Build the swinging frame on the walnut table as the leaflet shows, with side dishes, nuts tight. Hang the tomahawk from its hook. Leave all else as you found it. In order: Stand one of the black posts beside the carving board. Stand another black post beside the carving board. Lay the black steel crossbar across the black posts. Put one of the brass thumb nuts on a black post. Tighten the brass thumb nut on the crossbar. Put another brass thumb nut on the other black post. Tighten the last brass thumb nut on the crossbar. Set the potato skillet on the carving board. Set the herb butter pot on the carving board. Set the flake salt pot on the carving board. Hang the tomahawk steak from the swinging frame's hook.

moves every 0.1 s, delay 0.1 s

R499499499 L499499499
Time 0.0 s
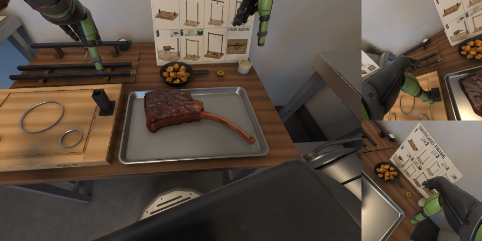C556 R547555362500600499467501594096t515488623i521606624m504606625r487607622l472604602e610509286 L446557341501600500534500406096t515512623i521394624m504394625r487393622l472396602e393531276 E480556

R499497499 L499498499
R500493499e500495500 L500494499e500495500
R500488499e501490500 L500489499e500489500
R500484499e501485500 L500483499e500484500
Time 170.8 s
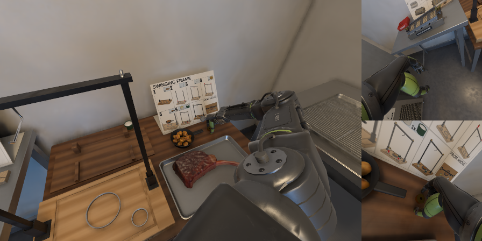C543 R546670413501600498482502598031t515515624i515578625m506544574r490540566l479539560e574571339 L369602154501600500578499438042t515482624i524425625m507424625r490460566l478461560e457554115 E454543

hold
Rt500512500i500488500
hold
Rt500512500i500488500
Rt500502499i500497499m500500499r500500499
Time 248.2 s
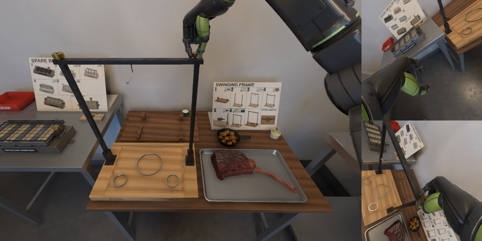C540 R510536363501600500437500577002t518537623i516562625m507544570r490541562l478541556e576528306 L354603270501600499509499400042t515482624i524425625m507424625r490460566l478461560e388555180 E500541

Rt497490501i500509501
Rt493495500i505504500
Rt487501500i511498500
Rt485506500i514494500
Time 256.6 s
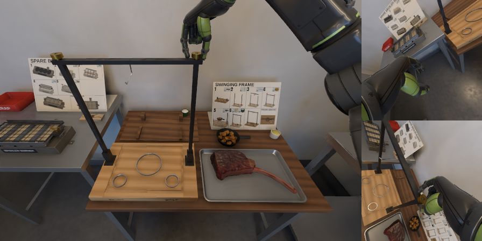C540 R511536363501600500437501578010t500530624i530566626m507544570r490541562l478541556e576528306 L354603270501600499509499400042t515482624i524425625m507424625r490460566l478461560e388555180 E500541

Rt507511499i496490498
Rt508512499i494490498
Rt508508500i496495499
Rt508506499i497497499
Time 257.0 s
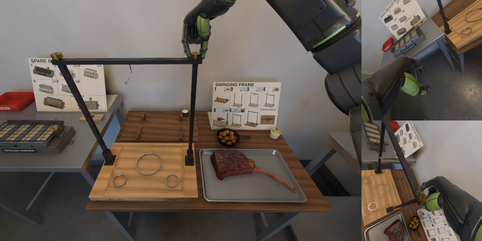C540 R511536363501600500437500578000t502535625i527557625m507544570r490541562l478541556e576528306 L354603270501600499509499400042t515482624i524425625m507424625r490460566l478461560e388555180 E500541

Ri496498499
Rt509506498i495498498
Rt510506498i495497498
Rt510507497i494496498
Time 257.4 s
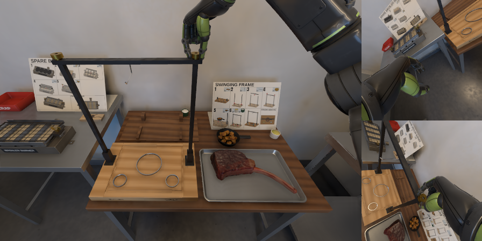C540 R511536363501600500437500578005t506533625i524561625m507544570r490541562l478541556e576528306 L354603270501600499509499400042t515482624i524425625m507424625r490460566l478461560e388555180 E500541

Rt509508497i494495498
Rt508508497
Ri497493498
Rt501495500i498504500
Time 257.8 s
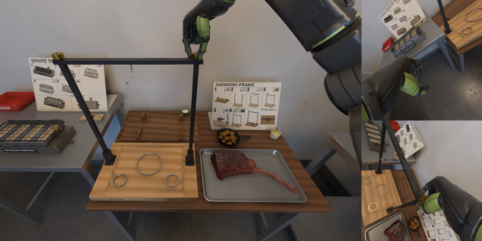C540 R510536363501600500437500578004t516535623i517564625m507544570r490541562l478541556e576528306 L354603270501600499509499400042t515482624i524425625m507424625r490460566l478461560e388555180 E500541

Rt498490501i498508501
Rt497490501i500508501
Rt493495500i505504500
Rt487501500i511498500
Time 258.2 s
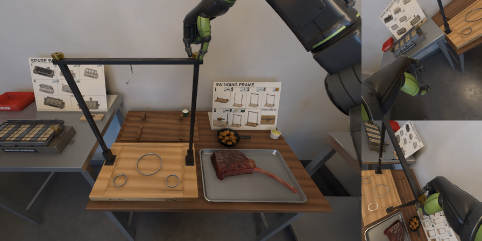C540 R511536363501600500437500578016t515526624i516571626m507544570r490541562l478541556e576528306 L354603270501600499509499400042t515482624i524425625m507424625r490460566l478461560e388555180 E500541

Rt485506500i514494500
Rt489508500i511492500
Rt496509500i504492499
Rt504510500i498490499
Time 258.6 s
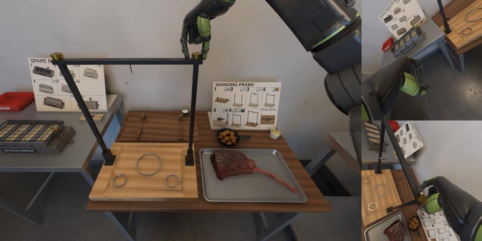C540 R511536363501600500437501578009t499531624i531565626m507544570r490541562l478541556e576528306 L354603270501600499509499400042t515482624i524425625m507424625r490460566l478461560e388555180 E500541

Rt508512499i494489498
R501500500t509509500i495493499
Rt507507499
Rt507506499i496498499
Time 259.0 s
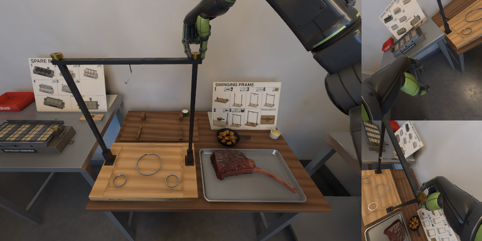C540 R511536363501600501437500578001t503535625i527557625m507544570r490541562l478541556e576528306 L354603270501600499509499400042t515482624i524425625m507424625r490460566l478461560e388555180 E500541

Rt509506498i496498498
Rt510506498i495498498
Rt510506497i495497498
Rt509507497i494497498
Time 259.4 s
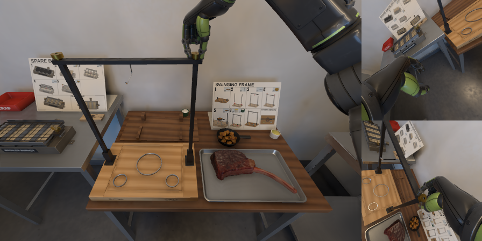C540 R511536363501600500437501578004t508533625i523560625m507544570r490541562l478541556e576528306 L354603270501600499509499400042t515482624i524425625m507424625r490460566l478461560e388555180 E500541

Rt508507497i495496498
Ri496496499
Rt499493501i496506501
Rt498489501i497509501
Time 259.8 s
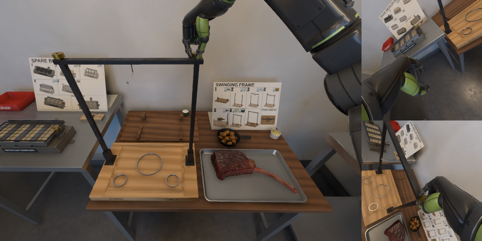C540 R510536363501600500437501577000t517538623i517561625m507544570r490541562l478541556e577529306 L354603270501600499509499400042t515482624i524425625m507424625r490460566l478461560e388555180 E500541

Rt498488502i498510501
Rt496494501i503506501
Rt490499500i509500500
Rt486505500i514496500
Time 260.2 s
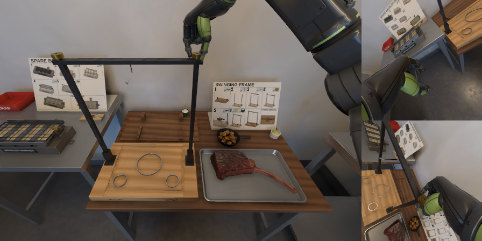C540 R511536363501600500437500578017t513526624i517571626m507544570r490541562l478541556e576528306 L354602270501600499509499400042t515482624i524425625m507424625r490460566l478461560e388555180 E500541

Rt486508500i513493500
Rt493508500i507493500
Rt501510500i499491499
Rt507511499i494489498
